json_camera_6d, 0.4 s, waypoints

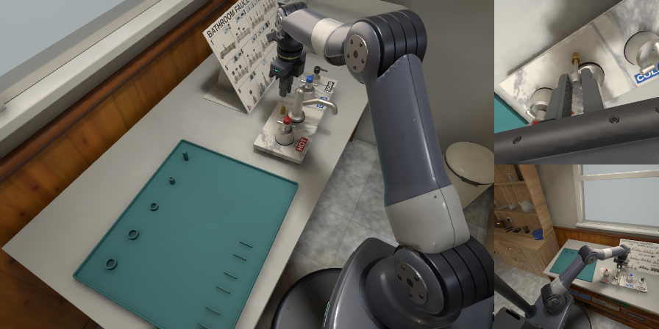R 116 -226 927, 2 59 81, 65 -62 44, 15. Base. Camera 749, -2 -59 -81
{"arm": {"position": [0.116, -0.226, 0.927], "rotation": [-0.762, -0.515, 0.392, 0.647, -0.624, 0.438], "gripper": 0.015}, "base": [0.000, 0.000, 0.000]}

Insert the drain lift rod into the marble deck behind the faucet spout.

{"arm": {"position": [0.117, -0.220, 0.936], "rotation": [-0.762, -0.516, 0.391, 0.647, -0.625, 0.437], "gripper": 0.000}, "base": [0.000, 0.000, 0.000]}
